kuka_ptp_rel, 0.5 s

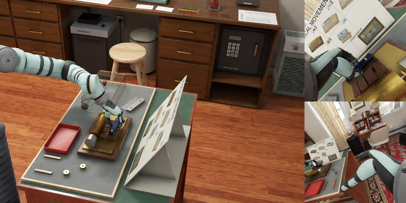R joints 14 54 2 136 -120 61 -125, 412 -135 1013, -5 91 -41, 99 1 -11, 81, tips 13 -10 103, 18 89 104, 3 90 105. L joints 24 62 -4 112 70 -104 81, 506 430 889, 0 1 -100, -92 -40 0, 14, tips 13 -26 104, 18 -53 105, 3 -53 106. Torso joints 209. Base. Camera 1328 -485 1894, -46 67 -58, 81 59 4

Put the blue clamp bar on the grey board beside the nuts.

L: PTP_REL {A1 2.32, A2 2.83, A3 0.59, A4 0.82, A5 5.09, A6 -3.28, A7 2.27}
L: GRIP(0.1)
L: SET_index({index_x -0.7, index_y 1.1, index_z -1.1})
